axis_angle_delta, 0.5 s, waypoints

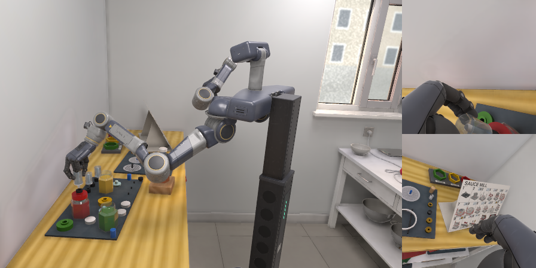R 416 -264 402, 0 0 -100, 100 0 0, 96, tips 15 -12 123, 21 106 124, 4 106 125, -13 107 122, -28 104 102. L 518 566 193, 0 0 -100, -25 -97 0, 25, tips 15 -26 124, 24 -66 126, 6 -67 125, -10 -43 56, -22 -41 51. Base. Camera -458 1273 739, 49 -82 -30, -85 -52 6

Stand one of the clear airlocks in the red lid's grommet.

right position: 0.0 0.0 0.0
left position: 0.0 -0.2 -2.5; rotation: 0.50 -0.86 0.03 0.9; gripper: 1.1; thumb: 0.4 -3.1 -1.2; index: -0.2 1.7 -0.5; middle: -0.1 1.4 -0.6; ring: 0.0 0.0 0.0; little: 0.1 0.1 0.1
base: 0.0 0.0 0.0
